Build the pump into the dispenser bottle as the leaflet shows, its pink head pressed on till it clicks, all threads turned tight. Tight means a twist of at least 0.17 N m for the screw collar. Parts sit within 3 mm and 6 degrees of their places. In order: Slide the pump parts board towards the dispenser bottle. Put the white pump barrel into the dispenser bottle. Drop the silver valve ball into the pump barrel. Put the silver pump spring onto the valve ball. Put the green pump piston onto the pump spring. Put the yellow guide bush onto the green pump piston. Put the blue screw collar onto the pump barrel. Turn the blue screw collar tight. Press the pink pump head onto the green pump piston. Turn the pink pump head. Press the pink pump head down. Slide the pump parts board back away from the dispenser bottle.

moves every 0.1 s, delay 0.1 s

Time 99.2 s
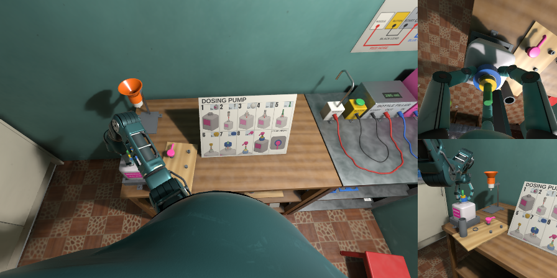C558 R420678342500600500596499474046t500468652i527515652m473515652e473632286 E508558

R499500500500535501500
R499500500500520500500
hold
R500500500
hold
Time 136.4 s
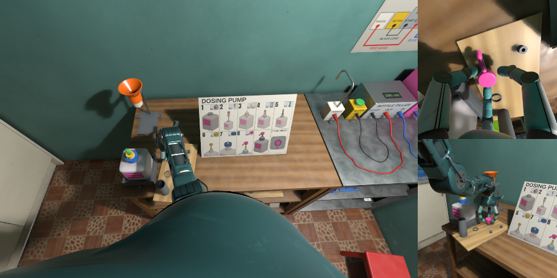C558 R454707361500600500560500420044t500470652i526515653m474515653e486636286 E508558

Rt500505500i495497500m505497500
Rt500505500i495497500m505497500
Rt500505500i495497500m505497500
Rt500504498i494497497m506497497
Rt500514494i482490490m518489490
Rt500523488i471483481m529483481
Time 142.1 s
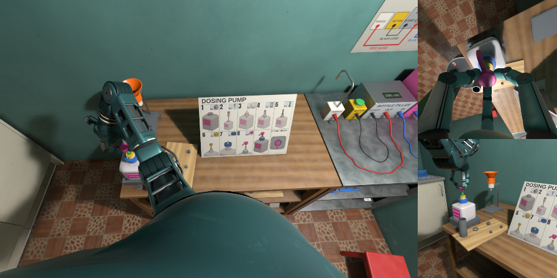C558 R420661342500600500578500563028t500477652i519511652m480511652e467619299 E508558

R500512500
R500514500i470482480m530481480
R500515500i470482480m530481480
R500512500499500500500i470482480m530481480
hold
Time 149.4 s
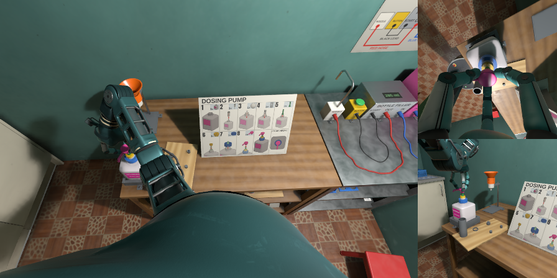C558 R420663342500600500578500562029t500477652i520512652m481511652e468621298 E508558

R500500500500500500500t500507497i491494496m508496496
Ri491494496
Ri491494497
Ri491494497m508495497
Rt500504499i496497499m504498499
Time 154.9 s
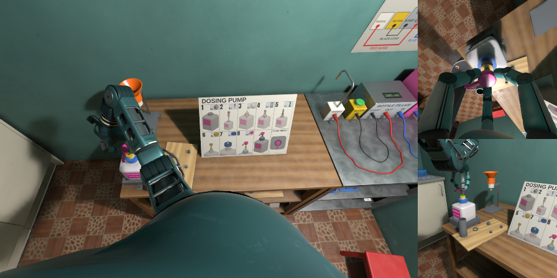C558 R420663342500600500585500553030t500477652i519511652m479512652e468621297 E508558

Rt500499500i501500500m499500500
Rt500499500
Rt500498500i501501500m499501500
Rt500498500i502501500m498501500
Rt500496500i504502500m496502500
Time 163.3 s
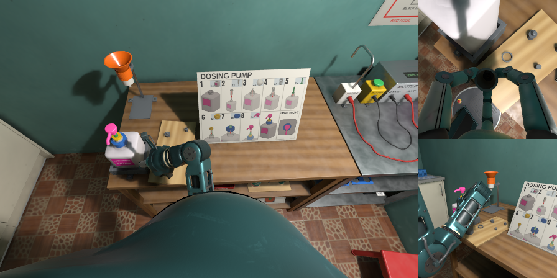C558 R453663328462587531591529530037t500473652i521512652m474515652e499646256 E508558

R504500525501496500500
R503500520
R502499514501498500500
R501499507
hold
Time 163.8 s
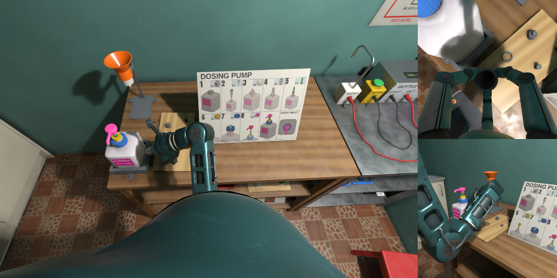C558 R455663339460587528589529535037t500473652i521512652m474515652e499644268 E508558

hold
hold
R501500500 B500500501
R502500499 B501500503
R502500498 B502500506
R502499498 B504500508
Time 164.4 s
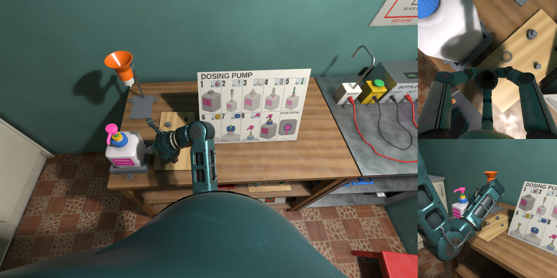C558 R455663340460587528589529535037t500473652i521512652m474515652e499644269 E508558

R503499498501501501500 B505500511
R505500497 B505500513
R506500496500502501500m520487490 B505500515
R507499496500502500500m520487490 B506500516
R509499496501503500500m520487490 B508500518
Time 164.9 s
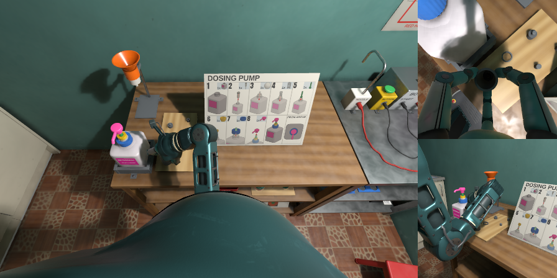C558 R458663338461587529590529533037t500473652i521512652m474515652e500644266 E508558

R511500496501503501500m520487490 B509500520
R512500496501503501500m520487490 B509500521
R513500495500503500500m520487490 B509500522
R514500495500504500500m520487491 B509500523
R514500494501504501500m520487490 B510500524
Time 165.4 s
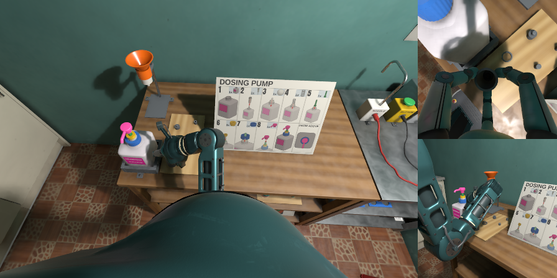C558 R464663336463587531592529528037t500473652i521512652m474515652e501645262 E508558

R515500494501504501500m520487490 B510500525
R516499494501504500500m520487491 B511500526
R516500495500505500500m520487491 B511500526
R517500494500505500500m520487490 B511500526
R517500494501505500500m520487490 B510500525
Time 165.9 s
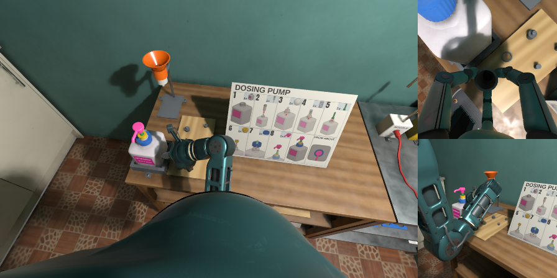C558 R472663333465587534593529520037t500473652i521512652m474515652e502646257 E508558

R517500494501505500500m520487491 B510500525
R517500494501505501500m520487491 B510500524
R517499494501505501500m520487491 B509500523
R516500494501505500500m520486491 B509500522
R515500494500504500500m520486491 B509500521
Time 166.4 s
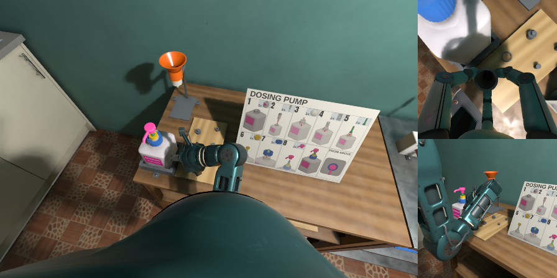C558 R480663330468587538595530512037t500473652i521512652m475515652e502647252 E508558

R515500494500504500500m520486491 B508500519
R514500495501504500500m520486491 B507500518
R513500495501504500500m520486491 B506500516
R512500495501504500500m520486491 B506500514
R511500496500503500500m520486491 B505500512
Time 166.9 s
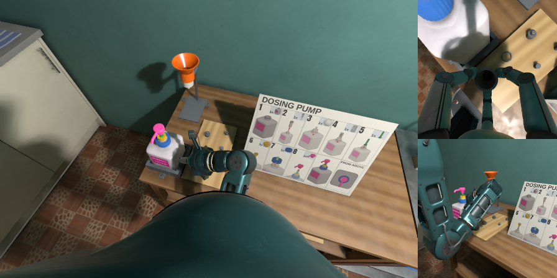C558 R488663327471587540595529505037t500473652i521512652m475515652e502647249 E508558

R510500497500503500500m520486491 B504500510
R509500498m520486491 B503500507
R507500498501502501500m520486490 B502500504
R506500499501502501500m519486490 B501500502
R505500499501502500500m519486491
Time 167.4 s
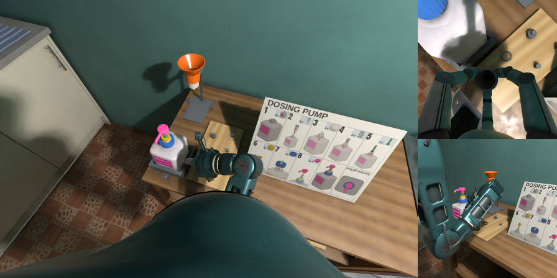C558 R492663326473587541596530501037t500473652i521512652m475515652e502647248 E508558

R503500500m519486491
R502500500m519486491
R502500500m519486491
Rm519486491
Rm519486491
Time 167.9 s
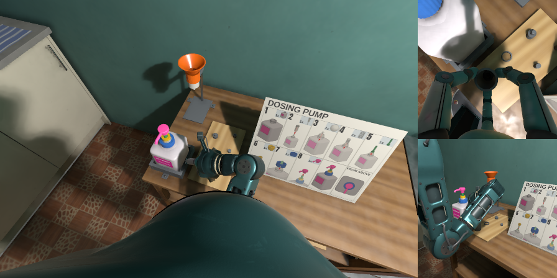C558 R493663326474587541596529500037t500473652i521512652m475515652e502647248 E508558

Rm519486491
Rm519486491
Rm519486491
Rm519486491
R501500501500500500500m519486491
R503500506m519486491
R506500514m519486491
R509500522501502500500m519486491
R511499528m519486491
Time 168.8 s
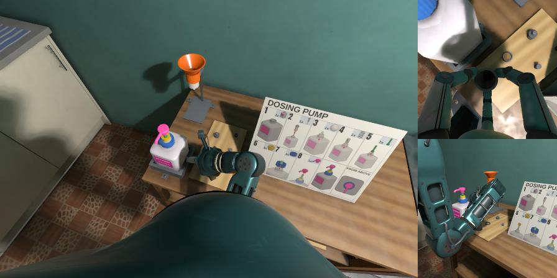C558 R495664328474588540596529500037t500473652i521512652m475515652e503647251 E508558

R512499530501503500500m519486491
R511499531501503501500m519486491
R510500531501504501500m519486490
R509499532501505500500m519486490
R507499532501506500500m519486491
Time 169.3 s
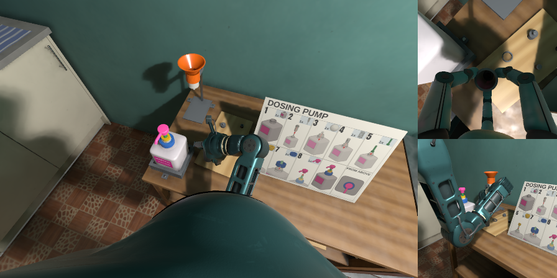C558 R500664343476588542596529494037t500473652i521512652m475515652e508645263 E508558

R505499532501507500500m519486491
R504498532501509500500m519485490
R503497532501510501500m519485490
R503495532500512501500m519485490
R503493531499514502500m519485490
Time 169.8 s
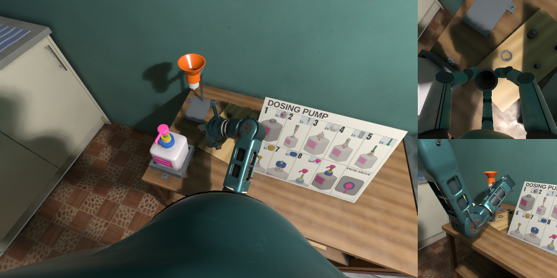C558 R503663360482588544594529481037t500473652i521512652m475515652e510642273 E508558

R502492529499515502500m519486491
R502493525499514501500m518486491
R501495519500512501500m517486491
R501497513501509500500m517487491
R500499506m517487491
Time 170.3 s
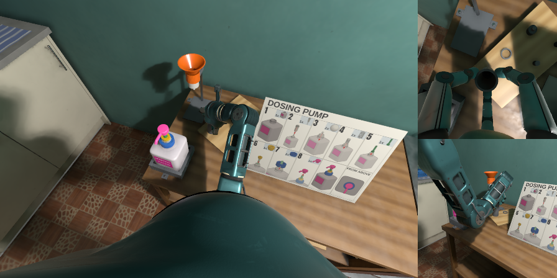C558 R504660374490589545586531459036t500473652i521512652m476514651e510639281 E508558

Rm517487492
Rm517487492
Rm517487492
Rm517487491
Rm517487491
R500499503500503500500m517487492
R501499509500507500500m517487492
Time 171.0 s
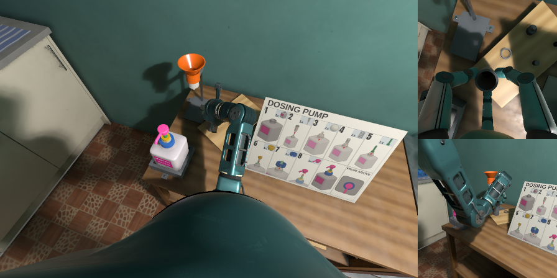C558 R504660375492589546584531456036t500473652i521512652m476514651e509639281 E508558

R502499516500512500500m517487492
R502499521500517499500m517487491
R502498524501519499500m517487491
R504498524501520500500m517487491
R505499524501520500500m517487492
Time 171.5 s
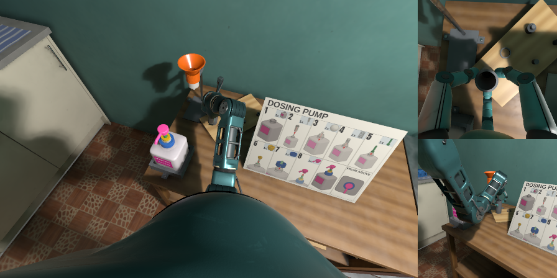C558 R506660385504589546571530436036t500473652i521512652m476514651e507637285 E508558

R506499526500520500500m517487492
R507499527501520499500m517487492
R508498529501520499500i479487488m517487491
R509499528501520500500i479487488m517487491
R513498528501519500500i480487488m517487491
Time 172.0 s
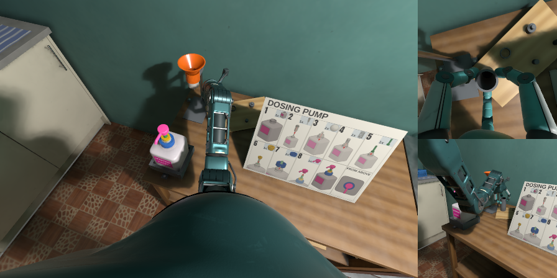C558 R510660399519589542545530416036t500473652i521512652m476514651e504632294 E508558

R516499526500518499500i480487489m517487492
R521499523500517499500i480487489m516487492
R524499519501515499500i480487488m516487491
R528499513501513500500i480487488m516487491
R531498507501511500500i480487488m516487492
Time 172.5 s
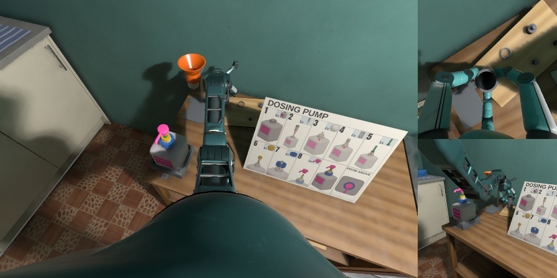C558 R520660410530589535519531407036t500473652i521512652m476514651e503621307 E508558

R532499502500509500500i480487488m516487492
R532500500500507499500i480487488m516487492
R532501499500506498500i480487488m516487492
R531502499500505498500i480487488m516487492
R531504499499504497500i480487488m516487492
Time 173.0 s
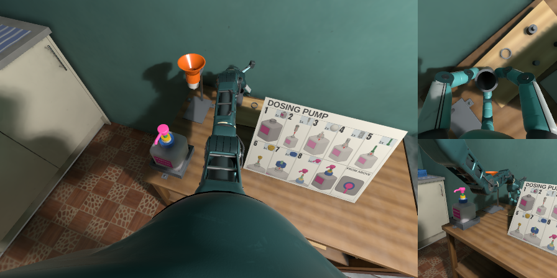C558 R536661411535588531506531405036t500473652i521512652m476514651e508616311 E508558

R530506498499503496500i480486488m516487492
R528505498500503496500i480486488m516487492
R524505498500502497500i480486488m516487493
R520503499500502498500i480486488m516487493
R513502499i480486488m516487493
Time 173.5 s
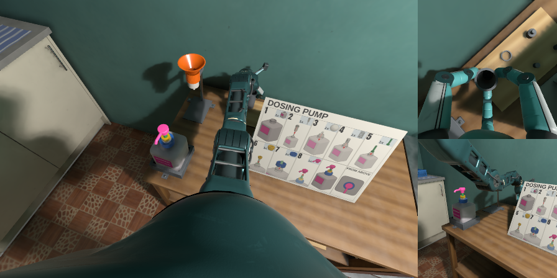C558 R550663411539588527501529404037t500473652i521512652m476514650e514611314 E508558

Ri480486488m516487493
Ri480486488m516487494
Ri480486488m516487494
Ri480486488m516487494
R500500500500500500500i480486488m516487494
Ri480486488m516487494
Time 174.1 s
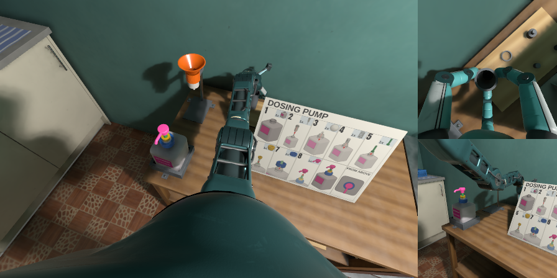C558 R552663410539588526500528404037t500473652i521512652m476514650e515610314 E508558

Ri480486488m516487494
Ri480486488m516486493
Ri480486488m516487493
Rt500512495i486490492m511490496
Rt500504499i496497498m503497499
Rt500499500i501500500m499500500
Rt500499500i501501500m499501500
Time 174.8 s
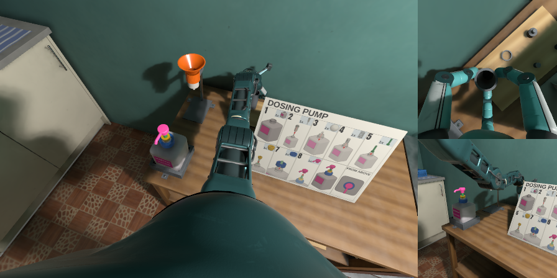C558 R552663410539589526500528404038t500472652i522513652m475514651e516610314 E508558

Rt500498500i501501500m498501500
Rt500498499i502501499m498501500
Rt500494500i507504500m494503501
Rt500492500i510506500m491505501
Rt500493500
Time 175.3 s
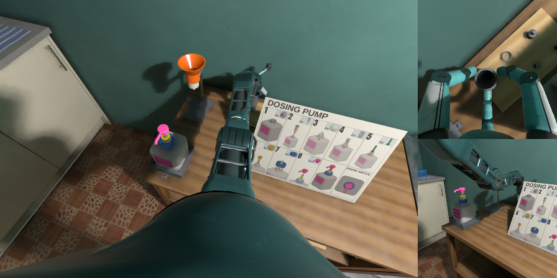C558 R552663410539588526500528404049t500466652i527515652m470517651e515610314 E508558

Rt500496500m497502501
hold
hold
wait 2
R500490500500500498500
R500479500501499498500
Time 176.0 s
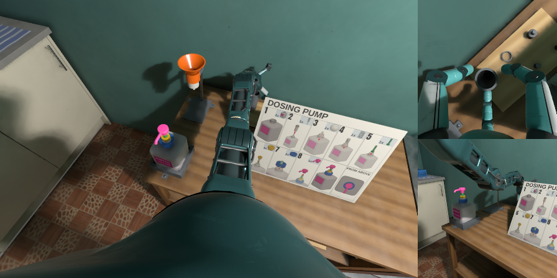C558 R552663410539588526500528404062t500461652i533519652m466520653e515610314 E508558

R498466500501498499500
R496459497501496501500
R490454491502492503500
R484457483503488504500
R478463475503485504500
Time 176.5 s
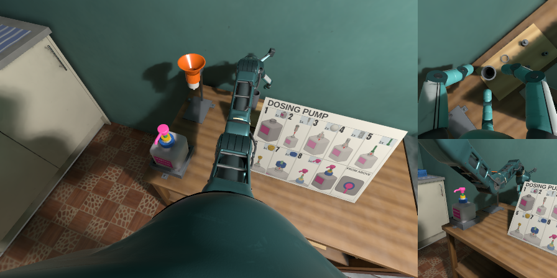C558 R549644408536587532508531405061t500461652i533519652m466520653e515614311 E508558

R475469469503485504500
R473474465503485504500
R472478465503486504500
R474481468503488504500
R477484472502489504500
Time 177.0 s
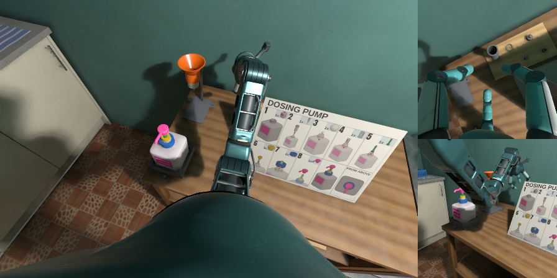C558 R535629393521586546530539413061t500461652i533519652m466520653e515625301 E508558

R481487477501491504500
R486490482501493503500
R491493488500495502500
R494496493500497501500
R497498497
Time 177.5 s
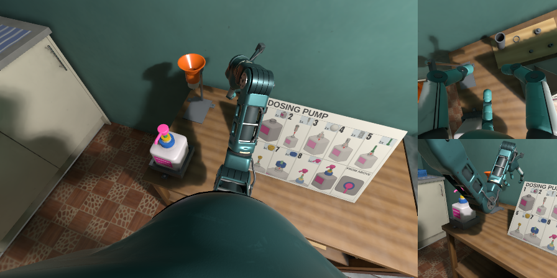C558 R527623383511586550539543418061t500461652i533519652m466520653e515629296 E508558

hold
hold
R500500500
hold
hold
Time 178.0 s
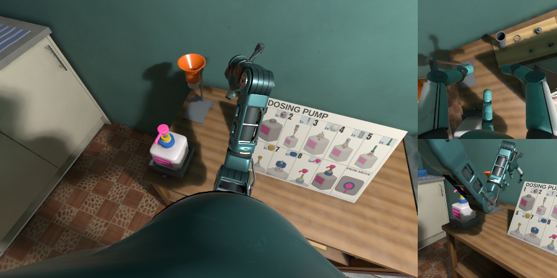C558 R527623383511586550539543419061t500461652i533519652m466520653e515629296 E508558

hold
hold
hold
hold
hold
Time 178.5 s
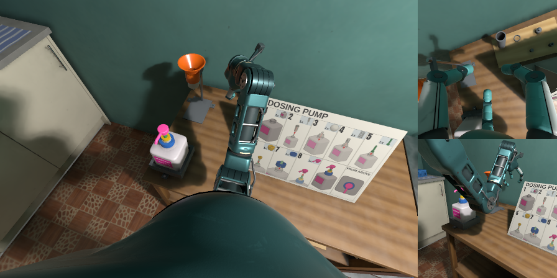C558 R527623383511586550539543419061t500461652i533519652m466520653e515629296 E508558

done
